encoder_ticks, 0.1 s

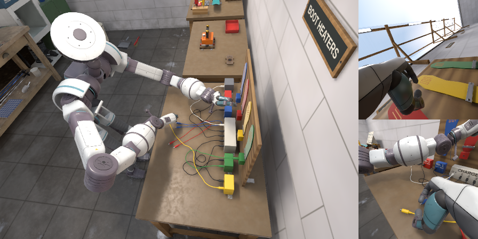R joints 123 54 -129 135 25 -26 99, 491 -25 56, -21 44 -87, 88 47 2, 10, tips 24 37 133, 26 80 135, 9 54 93. L joints 75 19 -48 83 24 22 -27, 919 -99 324, 91 -39 16, 37 57 -74, 11, tips 24 -36 133, 26 -80 136, 9 -54 93. Torso joints 445. Base. Camera 802 -835 1127, -17 60 -78, 98 14 -11
3453,2660,585,3584,2338,1747,3176,10,24,37,133,26,80,135,9,54,93,2896,2267,1498,2987,2320,2304,1745,11,24,-36,133,26,-80,136,9,-54,93,445,0,0,2048

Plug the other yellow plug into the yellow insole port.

3440,2647,586,3576,2342,1749,3174,10,24,37,133,26,80,135,9,54,93,2896,2268,1497,2988,2320,2303,1746,11,24,-36,133,26,-80,136,9,-55,93,445,0,0,2048
